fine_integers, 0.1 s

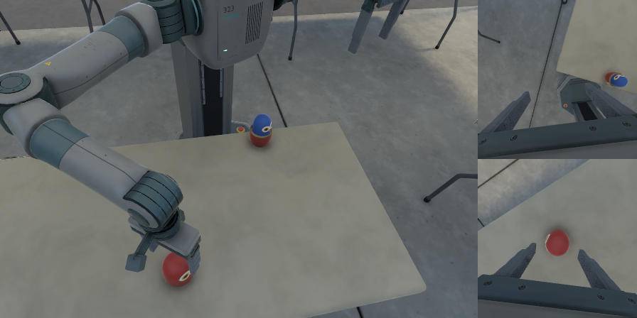R 582 -517 108, 0 0 -100, -89 -45 0, 98. L 432 227 326, 0 0 -100, 0 -100 0, 128. Base. Camera 841 -566 790, -47 39 -79, 59 81 5
58237,-51680,10822,26775,-16393,-9,9770,43157,22652,32635,-31403,-4,28,12800,0,0,0

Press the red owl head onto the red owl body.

58230,-51770,7997,26754,-16387,0,9770,43165,22647,32629,-31409,-8,36,12800,-5,-7,3
